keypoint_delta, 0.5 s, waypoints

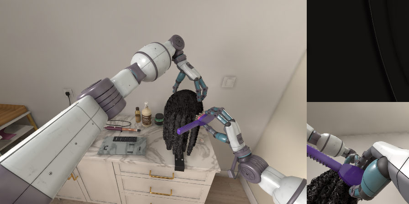R 257 364 502, -57 -1 82, 2 -100 0, 53, tips 22 20 153, 30 93 154, 5 93 154. L 178 289 619, -1 100 1, -80 -1 60, 119, tips 22 16 150, 29 -125 154, 5 -130 154. Base. Head 6 29. Camera 750, 0 48 88, 100 0 0

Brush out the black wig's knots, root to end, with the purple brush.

R503533502496456503501487490t504548485i500468490m501482495 L500510503508501492491500507t500492502i498512503m500500500 B500500500
